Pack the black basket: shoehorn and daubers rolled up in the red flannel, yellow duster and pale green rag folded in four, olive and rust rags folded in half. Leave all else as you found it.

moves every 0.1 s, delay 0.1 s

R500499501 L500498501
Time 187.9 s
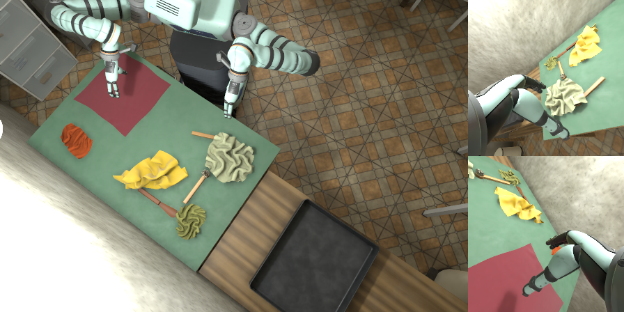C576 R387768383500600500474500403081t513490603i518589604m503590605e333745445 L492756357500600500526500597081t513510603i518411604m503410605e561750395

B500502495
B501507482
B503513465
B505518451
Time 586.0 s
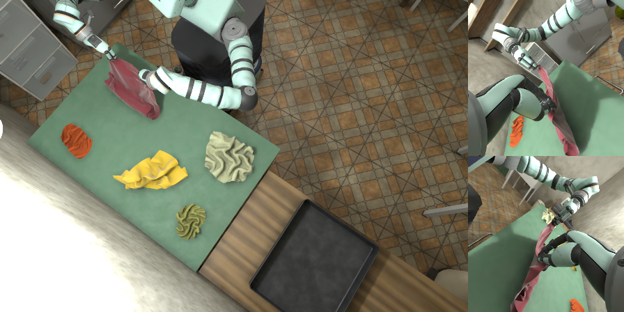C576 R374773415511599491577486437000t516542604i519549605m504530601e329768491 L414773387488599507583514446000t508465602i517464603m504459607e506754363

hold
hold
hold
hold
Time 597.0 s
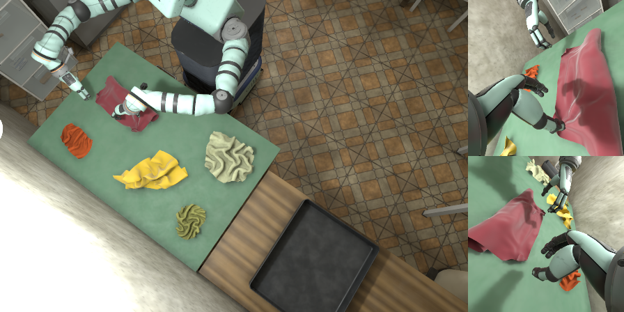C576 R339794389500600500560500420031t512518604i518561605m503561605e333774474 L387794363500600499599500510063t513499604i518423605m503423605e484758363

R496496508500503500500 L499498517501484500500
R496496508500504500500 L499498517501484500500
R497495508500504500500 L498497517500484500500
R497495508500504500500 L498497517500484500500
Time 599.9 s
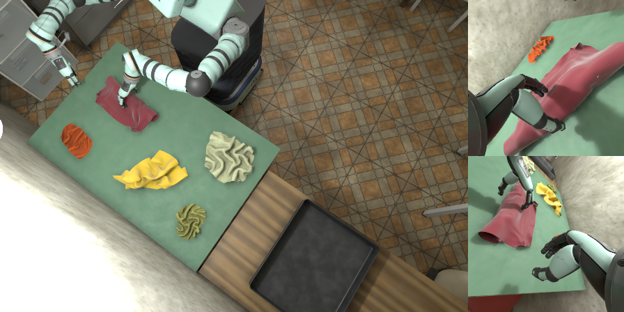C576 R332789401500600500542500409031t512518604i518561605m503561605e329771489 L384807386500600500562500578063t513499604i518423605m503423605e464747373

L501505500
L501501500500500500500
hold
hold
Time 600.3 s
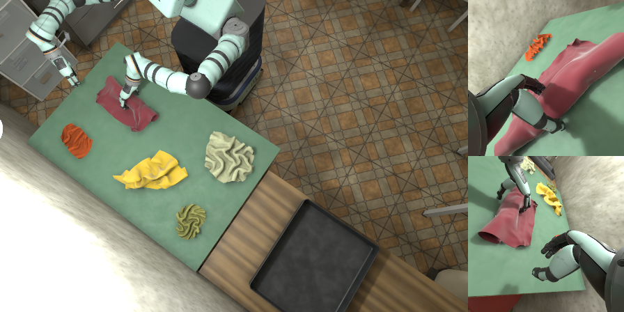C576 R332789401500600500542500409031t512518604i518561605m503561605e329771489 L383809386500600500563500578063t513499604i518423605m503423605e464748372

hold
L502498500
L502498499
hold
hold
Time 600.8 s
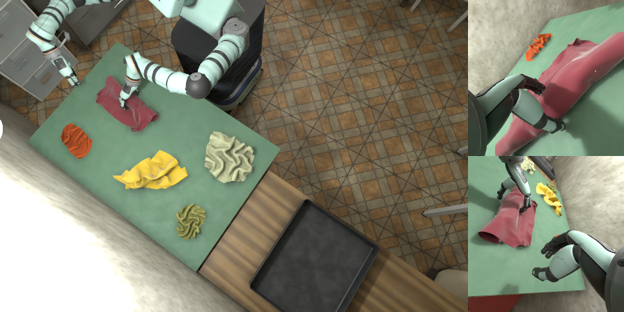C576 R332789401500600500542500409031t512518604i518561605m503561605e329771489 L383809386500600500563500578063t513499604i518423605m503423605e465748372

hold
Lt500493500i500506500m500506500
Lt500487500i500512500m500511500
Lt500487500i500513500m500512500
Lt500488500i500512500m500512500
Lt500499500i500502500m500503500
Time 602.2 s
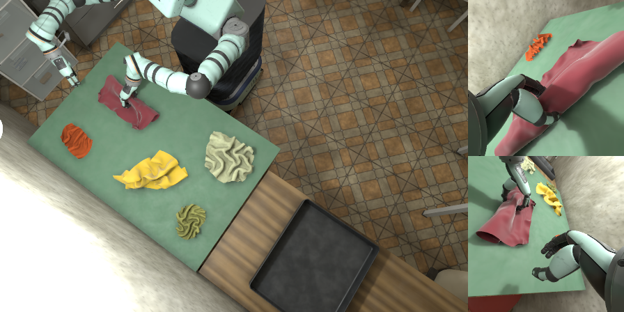C576 R332789401500600500542500409031t512518604i518561605m503561605e329771489 L383809386500600500563500578033t513483604i518438605m503438605e465748372

Lt501491499i499507499m500503499
hold
hold
Li500507499m500503500
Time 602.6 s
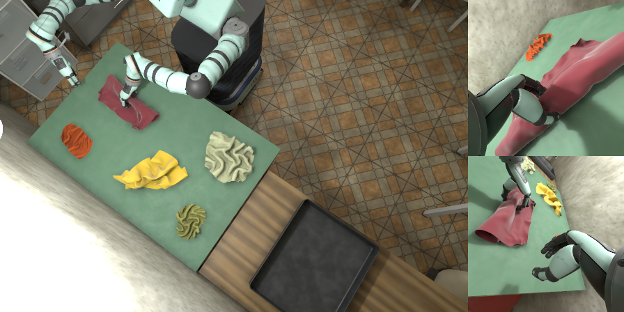C576 R332789401500600500542500409031t512518604i518561605m503561605e329771489 L383809386500600500563500578032t513483604i517438605m503438605e465748372

hold
hold
Lt501490498m500504499
Li500507499
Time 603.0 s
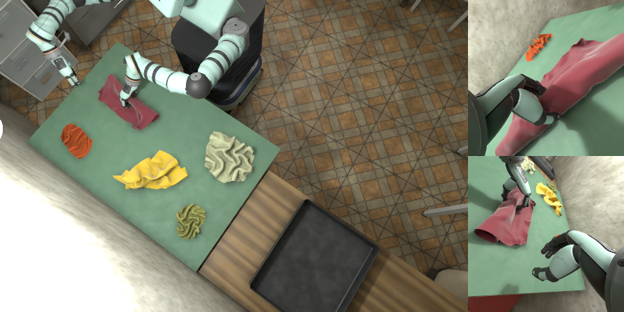C576 R332789401500600500542500409031t512518604i518561605m503561605e329771489 L383809386500600500563500578032t513483604i518439605m503438605e465748372

hold
hold
hold
hold
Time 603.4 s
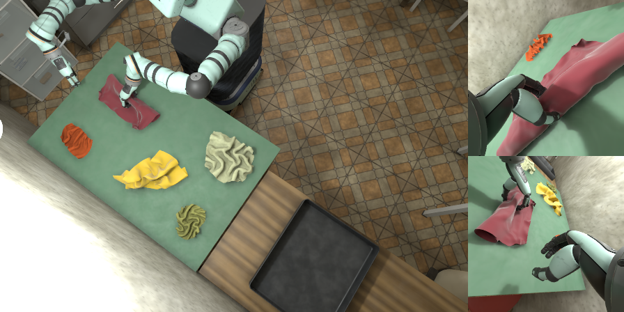C576 R332789401500600500542500409031t512518604i518561605m503561605e329771489 L383809386500600500563500578032t513483604i518439606m503438605e465748372

hold
hold
hold
hold
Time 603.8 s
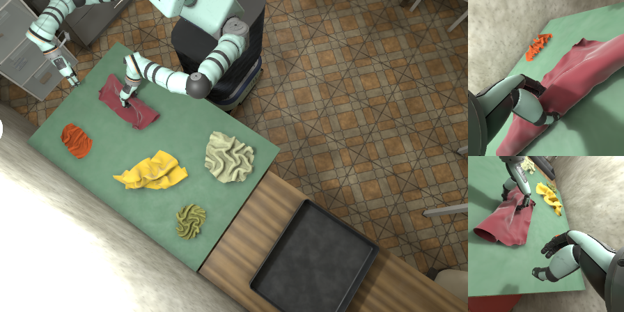C576 R332789401500600500542500409031t512518604i518561605m503561605e329771489 L383809386500600500563500578032t513483604i518439606m503438605e465748372

hold
hold
hold
hold
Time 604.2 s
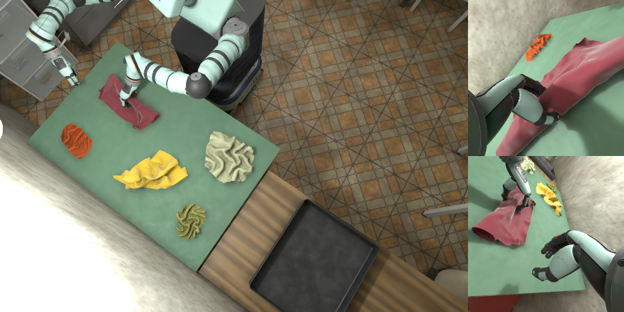C576 R332789401500600500542500409031t512518604i518561605m503561605e329771489 L383809386500600500563500578032t513483604i518439606m503438605e465748372

hold
hold
hold
hold
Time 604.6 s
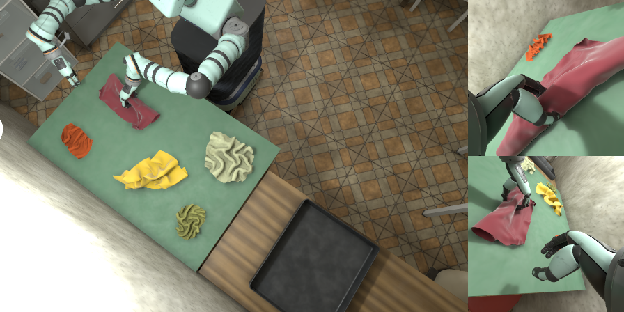C576 R332789401500600500542500409031t512518604i518561605m503561605e329771489 L383809386500600500563500578032t513483604i518439606m503438605e465748372

hold
hold
hold
hold
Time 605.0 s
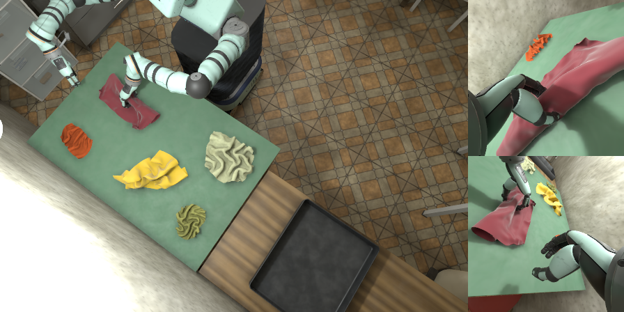C576 R332789401500600500542500409031t512518604i518561605m503561605e329771489 L383809386500600500563500578032t513483604i518439606m503438605e465748372

L501496500
L501493500
L501491500
L501490500i499507498
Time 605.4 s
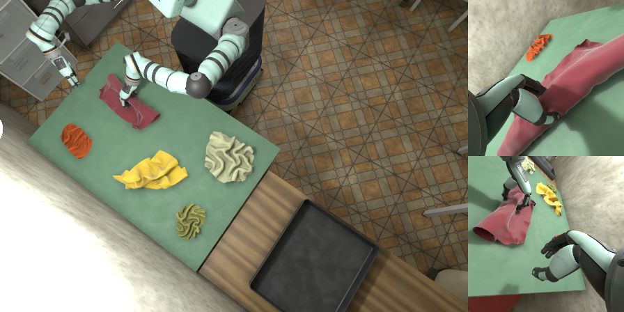C576 R332789401500600500542500409031t512518604i518561605m503561605e329771489 L383807386500600500563500578030t513482604i518440606m503439605e465747372

L501490500t500495499i500505499
L501491500t500498500
L501490500t500498500i500502500m500501500
L501491500t500497500i500503500m500502500
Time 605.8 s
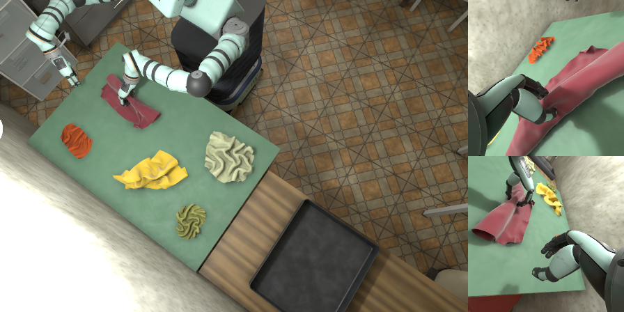C576 R332789401500600500542500409031t512518604i518561605m503561605e329771489 L383804386500600500563500578019t513475603i518445604m503442604e466745373

L501494500t500495499i500504499m500503500
hold
Lt500499500i500501500
Lt500502501i500499501
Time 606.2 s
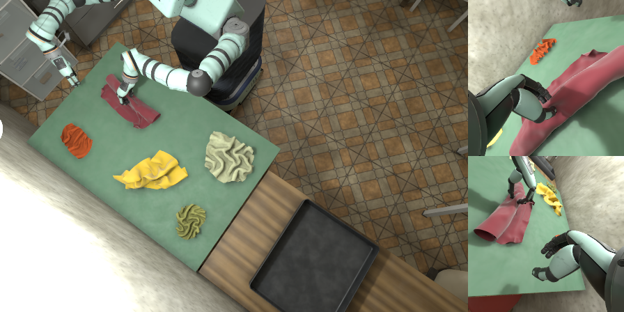C576 R332789401500600500542500409031t512518604i518561605m503561605e329771489 L383802386500600500563500578012t513471602i518449604m503445604e466744373

Lt500503501
Lt500503501i500499501m500500501
hold
hold
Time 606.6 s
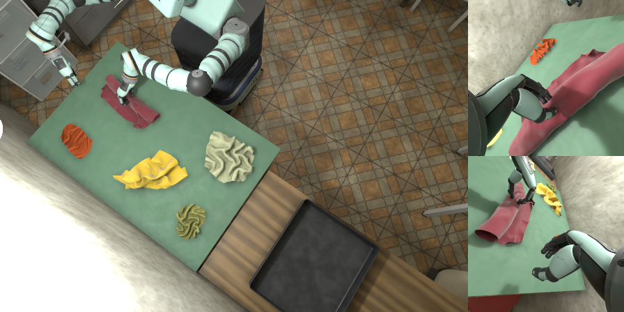C576 R332789401500600500542500409031t512518604i518561605m503561605e329771489 L383802386500600500563500578015t513474603i518447605m503445605e466744373

Lt500505501i500495500m500498500
hold
L501499501t500506501i500494500m500496500
L501500501500501500500t500510500i500491500m500491500
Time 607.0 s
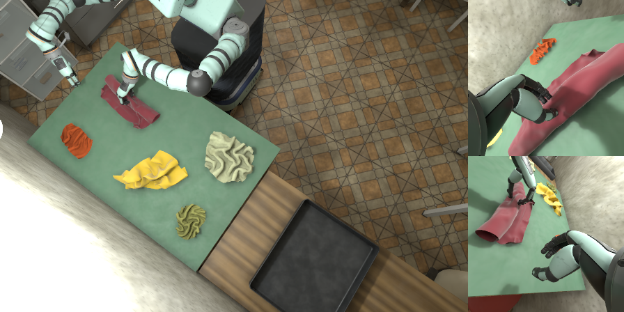C576 R332789401500600500542500409031t512518604i518561605m503561605e329771489 L383802386500600500563500578022t513478604i518443605m503443605e466745373

L502502501500502500500t500514500i500487500m500486500
L502503501t500517500i500483500m500483500
L502502501i500488500
L502502501
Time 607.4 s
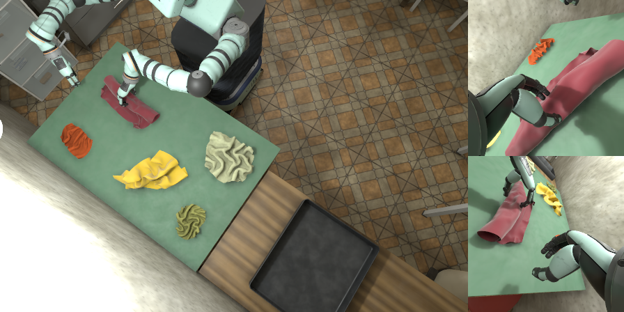C576 R332789401500600500542500409031t512518604i518561605m503561605e329771489 L383804386500600500564500577053t513493605i518427605m503427605e466746372

L502501501
L502501501
L502501501
L502501501e497502501
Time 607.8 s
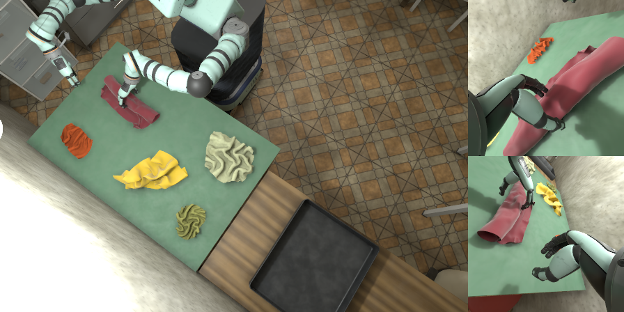C576 R332789401500600500542500409031t512518604i518561605m503561605e329771489 L384805386500600500564500577062t513498605i518424605m503423605e466746372

L501501501e497502501
L501503501e499504499
L502505501
L502506501
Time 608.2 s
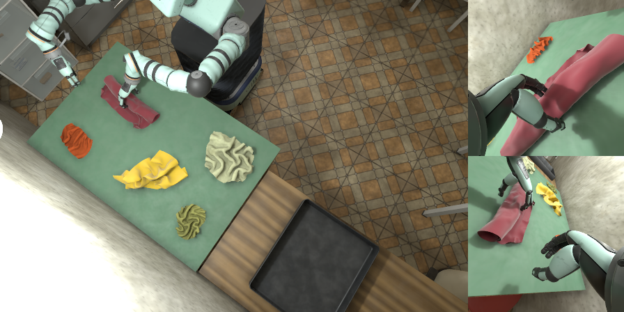C576 R332789401500600500542500409031t512518604i518561605m503561605e329771489 L384807386500600500564500577062t513498605i518424605m503423605e465746372

L501506501
L501504501
L501502500
hold
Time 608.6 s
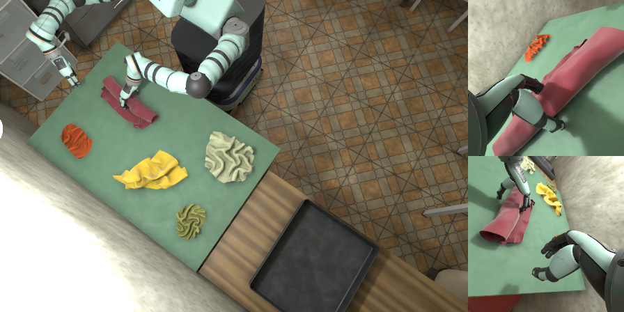C576 R332789401500600500542500409031t512518604i518561605m503561605e329771489 L384810387500600500564500577062t513498605i518424605m503423605e465748372

hold
hold
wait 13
L501498500t500498500i500503500m500503500
L501498499t500492500i500509500m500508500
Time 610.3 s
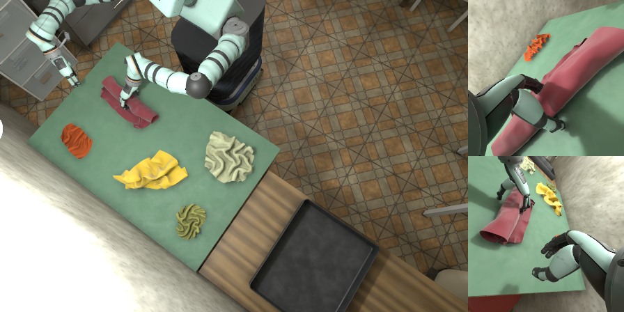C576 R332789401500600500542500409031t512518604i518561605m503561605e329771489 L384810386500600500564500577061t513498605i518424605m503424605e465748372

L500498499t500489500i500512500m500512500
L500499498t500489500i500512500m500512500
L500499498t500490500i500512500m500512500
L500498498t500490500i500512500m500512500
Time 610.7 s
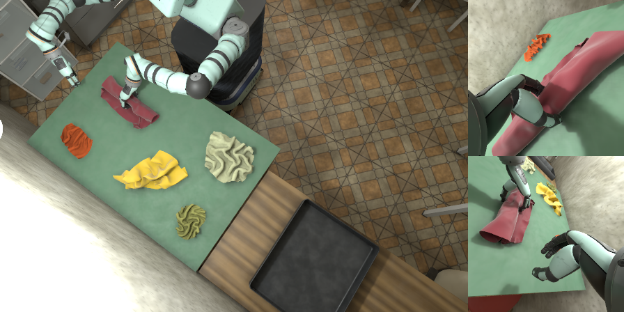C576 R332789401500600500542500409031t512518604i518561605m503561605e329771489 L383810385500600500564500577036t513486605i518438605m503438605e465748372

L500498499t500490500i500512500m500512500
L500498499t500495500i500506500m500506500
Lt500496499i500504499m500503499
Lt500488498i499509498m500506498
